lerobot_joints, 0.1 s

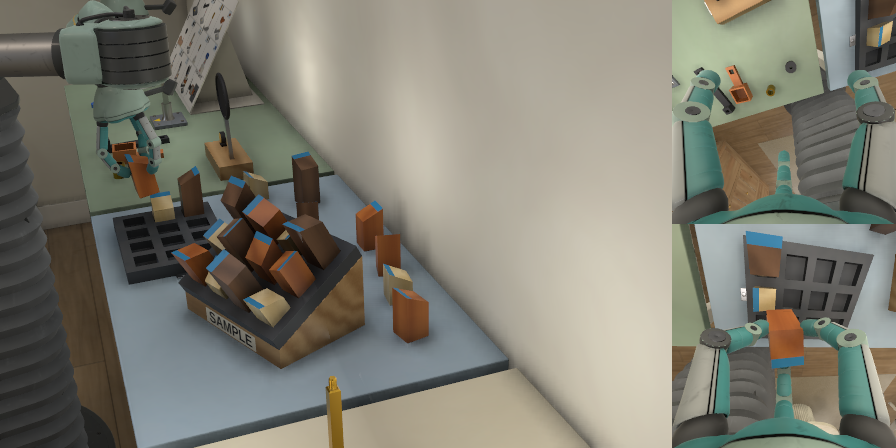R joints 93 45 -97 137 -137 114 -1, 372 -210 136, 12 -13 -98, -57 -82 4, 38, tips 0 -27 146, 24 15 146, -22 13 145. L joints 105 19 -92 103 -111 109 -41, 446 34 241, 0 0 -100, 0 -100 0, 142, tips 0 82 147, 71 -41 147, -71 -41 147. Torso joints 339. Base. Camera 5 -1627 681, 42 80 -43, 87 -48 -5
{"right_j1.pos": 92.9, "right_j2.pos": 45.2, "right_j3.pos": -96.8, "right_j4.pos": 137.3, "right_j5.pos": -136.8, "right_j6.pos": 114.3, "right_j7.pos": -0.8, "right_grip.pos": 27, "right_thumb_x.pos": 0.0, "right_thumb_y.pos": -26.8, "right_thumb_z.pos": 146.4, "right_index_x.pos": 24.4, "right_index_y.pos": 15.1, "right_index_z.pos": 146.1, "right_middle_x.pos": -21.7, "right_middle_y.pos": 12.7, "right_middle_z.pos": 145.2, "left_j1.pos": 105.0, "left_j2.pos": 19.1, "left_j3.pos": -92.1, "left_j4.pos": 103.5, "left_j5.pos": -110.7, "left_j6.pos": 108.9, "left_j7.pos": -41.0, "left_grip.pos": 100, "left_thumb_x.pos": 0.0, "left_thumb_y.pos": 82.0, "left_thumb_z.pos": 146.6, "left_index_x.pos": 71.1, "left_index_y.pos": -41.1, "left_index_z.pos": 146.5, "left_middle_x.pos": -71.1, "left_middle_y.pos": -41.0, "left_middle_z.pos": 146.5, "t1.pos": 339.1, "forward.pos": 0.0, "left.pos": 0.0, "turn_left.pos": 0.0}

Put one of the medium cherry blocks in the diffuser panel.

{"right_j1.pos": 87.3, "right_j2.pos": 40.9, "right_j3.pos": -97.1, "right_j4.pos": 140.5, "right_j5.pos": -142.0, "right_j6.pos": 115.9, "right_j7.pos": 12.3, "right_grip.pos": 16, "right_thumb_x.pos": 0.0, "right_thumb_y.pos": -21.0, "right_thumb_z.pos": 144.2, "right_index_x.pos": 18.6, "right_index_y.pos": 9.2, "right_index_z.pos": 143.5, "right_middle_x.pos": -19.0, "right_middle_y.pos": 11.2, "right_middle_z.pos": 144.3, "left_j1.pos": 105.0, "left_j2.pos": 19.1, "left_j3.pos": -92.0, "left_j4.pos": 103.5, "left_j5.pos": -110.7, "left_j6.pos": 108.9, "left_j7.pos": -40.9, "left_grip.pos": 100, "left_thumb_x.pos": 0.0, "left_thumb_y.pos": 82.0, "left_thumb_z.pos": 146.6, "left_index_x.pos": 71.1, "left_index_y.pos": -41.1, "left_index_z.pos": 146.5, "left_middle_x.pos": -71.1, "left_middle_y.pos": -41.0, "left_middle_z.pos": 146.5, "t1.pos": 339.1, "forward.pos": 0.0, "left.pos": 0.0, "turn_left.pos": 0.0}
